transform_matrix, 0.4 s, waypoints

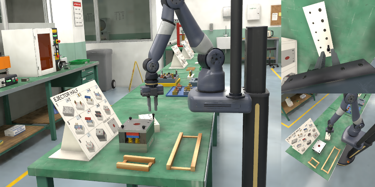R 348 163 112, 0 -1 -100, -89 -45 0, 21. Base. Camera 6 1712 531, 25 -95 -21, -97 -24 -5
matrix: 0.454 -0.891 -0.003 0.348 -0.891 -0.454 -0.005 0.163 0.003 0.005 -1.000 0.112; gripper: 0.021
base: 0.000 0.000 0.000

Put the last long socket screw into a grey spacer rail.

matrix: 0.488 -0.873 -0.003 0.346 -0.873 -0.488 -0.006 0.161 0.004 0.006 -1.000 0.089
